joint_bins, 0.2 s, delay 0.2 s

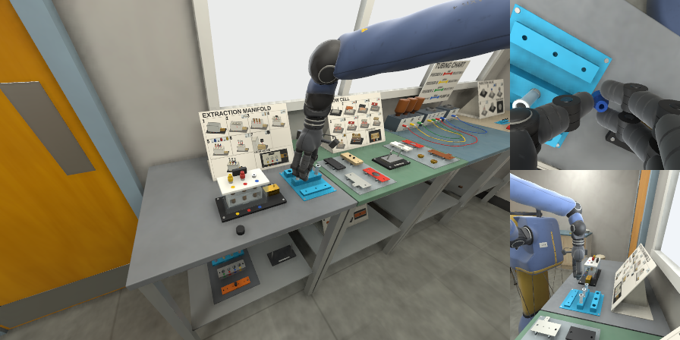R joints 135 37 -123 119 -70 29 30, 657 -200 1007, 0 0 -100, -72 69 0, 4, tips 0 -13 176, 15 15 178, -15 12 177. Torso joints 543. Base. Head -1 34. Camera 144 -8 1377, 82 -2 -57, -2 -100 0

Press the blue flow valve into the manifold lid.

131 117 133 125 131 136 96 0 128 128 128 128 128 128 128 128 128 128 128 128 128 128 128
